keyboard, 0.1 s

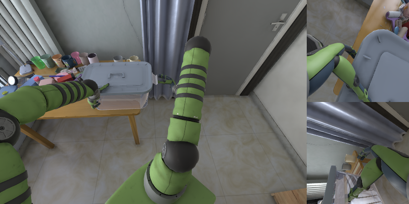R 30 671 763, -94 -5 34, 29 38 88, 118, tips 14 -27 141, 23 110 144, 6 110 144. L -321 641 577, 18 58 79, 56 -72 40, 118, tips 16 38 136, 23 -111 144, 6 -110 144. Camera 805, 0 78 63, 100 0 0

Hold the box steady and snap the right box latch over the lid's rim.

R> d3 r6 L> x2
